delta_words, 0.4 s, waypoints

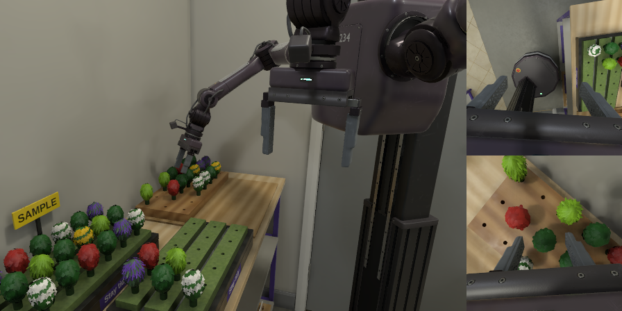R -193 399 1211, -34 92 -19, -48 0 88, 62. L 111 129 479, 0 100 0, -88 0 48, 110. Base. Camera 546, 1 28 96, 100 -2 0

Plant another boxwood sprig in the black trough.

R down 62 near 2 L right 0 B500500500
